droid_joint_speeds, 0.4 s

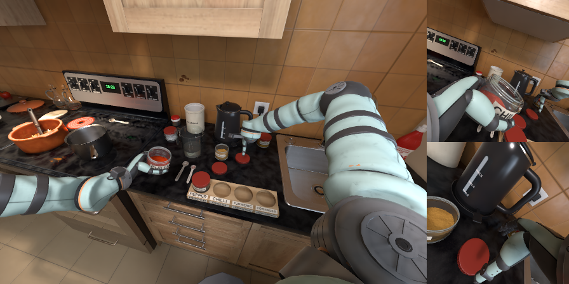R joints 95 77 -127 91 -134 52 -89, 508 -492 73, 0 1 -100, 65 -76 -1, 81, tips 13 -10 103, 18 89 104, 4 90 105. L joints 106 37 -122 104 -42 -37 -116, 472 -90 205, -17 -91 -38, -98 21 -7, 53, tips 13 -7 104, 17 -74 104, 3 -72 107. Torso joints 348. Base. Camera 88 -47 577, 67 -41 -62, -51 -86 2

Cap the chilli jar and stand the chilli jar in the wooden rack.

[-0.02, -0.02, -0.01, -0.03, 0.00, -0.01, -0.01, 0.00, 0.000, 0.000, 0.000, 0.000, 0.000, 0.000, 0.000, 0.000, 0.000, 0.00, 0.00, 0.00, 0.00, 0.00, 0.00, 0.00, 0.53, 0.000, 0.000, 0.000, 0.000, 0.000, 0.000, 0.000, 0.000, 0.000, 0.000, 0.000, 0.000, 0.000]
